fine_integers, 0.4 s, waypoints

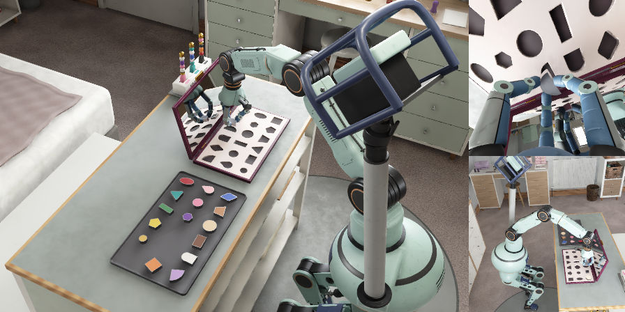R 528 -254 55, 1 0 -100, 85 53 1, 23, tips 0 -19 145, 18 10 146, -17 9 146. Base. Camera -97 1076 1272, 30 -66 -69, -90 -44 2
52820,-25439,5457,15186,27378,28,2262,0,-1902,14511,1762,969,14594,-1653,898,14557,0,0,0

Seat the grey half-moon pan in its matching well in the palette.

52793,-25325,5281,15308,27293,5,805,0,-1319,14251,575,363,14005,-656,569,14149,-20,2,0
